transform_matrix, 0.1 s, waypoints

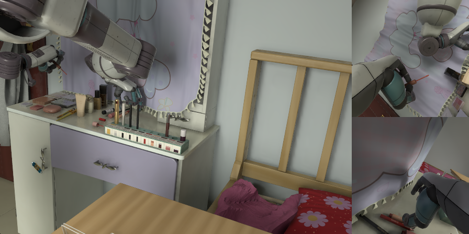R 784 47 50, 17 -11 -98, 8 -99 12, 44, tips 21 14 150, 22 102 151, 9 55 93. L 638 345 216, 80 35 -49, -59 31 -75, 0, tips 24 -43 132, 27 -70 134, 9 -56 79. Base. Camera -440 -879 551, 82 46 -33, 51 -86 8
right matrix: 0.982 0.082 0.167 0.784 0.101 -0.989 -0.108 0.047 0.157 0.123 -0.980 0.050; gripper: 0.044; thumb: 0.021 0.014 0.150; index: 0.022 0.102 0.151; middle: 0.009 0.055 0.093
left matrix: 0.111 -0.587 0.802 0.638 -0.886 0.308 0.348 0.345 -0.451 -0.749 -0.486 0.216; gripper: 0.000; thumb: 0.024 -0.043 0.132; index: 0.027 -0.070 0.134; middle: 0.009 -0.056 0.079
base: 0.000 0.000 0.000

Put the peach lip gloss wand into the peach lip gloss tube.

right matrix: 0.979 0.114 0.170 0.785 0.131 -0.987 -0.097 0.050 0.157 0.117 -0.981 0.044; thumb: 0.021 0.013 0.150; index: 0.022 0.102 0.150; middle: 0.009 0.054 0.092
left matrix: 0.105 -0.591 0.800 0.638 -0.889 0.305 0.342 0.345 -0.446 -0.747 -0.493 0.216; thumb: 0.025 -0.049 0.129; index: 0.029 -0.064 0.131
base: 0.000 -0.001 0.000
